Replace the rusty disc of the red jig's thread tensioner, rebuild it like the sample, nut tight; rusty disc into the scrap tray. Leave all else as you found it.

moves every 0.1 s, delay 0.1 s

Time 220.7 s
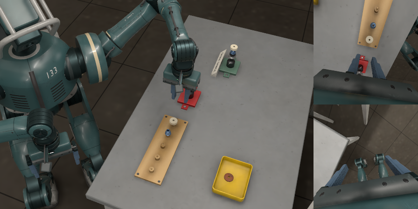C549 R424742392501600500408501461110e350700384 L516737454501600501407500537033e502685527

L482514460e500486463
L488514473
L494513485
L498509494
L499504498
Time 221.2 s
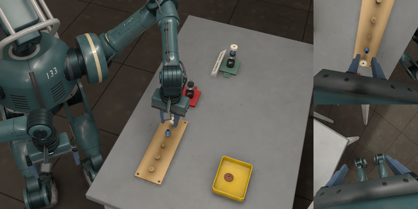C549 R424742392501600500408501461110e350700384 L508744436500600501407500537033e502679509

hold
hold
hold
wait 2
L500506500
L499513499
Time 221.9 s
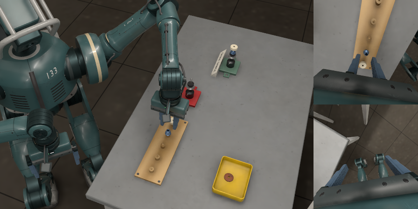C549 R424742392501600500408501461110e350700384 L508746435500600500407500537033e502679509

L499518500500499501500
L499519500
L500517500
L500512500
L500507500
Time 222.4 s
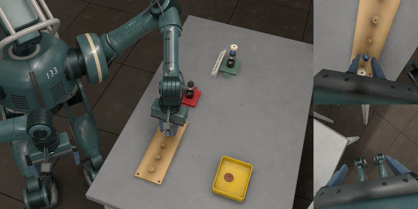C549 R424742392501600500408501461110e350700384 L508755435500600500407500536033e505682508

hold
hold
L500500500500500500467
hold
hold
hold
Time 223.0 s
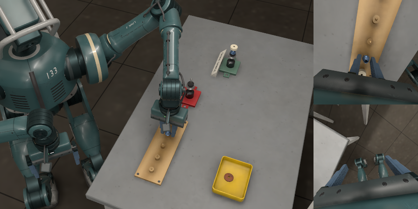C549 R424742392501600500408501461110e350700384 L508756435500600500407500536023e505682507

hold
hold
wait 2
L500490500
L501479502
L504469510e493493515
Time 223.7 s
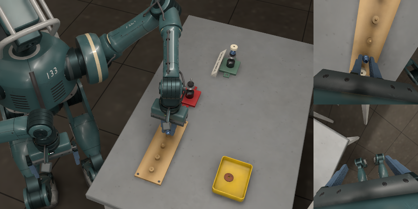C549 R424742392501600500408501461110e350700384 L508753435500600500407500536021e505682508

L509463519
L514464529
L518469538
L520473543
L520478545e493514535
